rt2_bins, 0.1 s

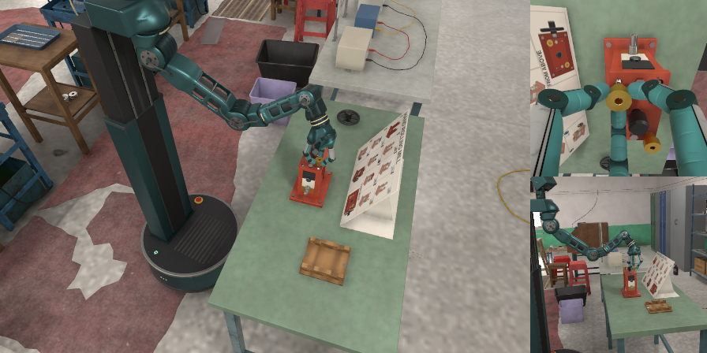R 645 91 223, 0 -1 -100, -94 35 -1, 23, tips 0 -20 152, 17 10 152, -17 10 152. Base. Camera 958 -838 1233, -33 57 -75, 88 48 -2

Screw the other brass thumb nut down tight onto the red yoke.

0 128 128 126 128 128 128 241 128 131 126 125 126 125 131 126 126 128 128 128
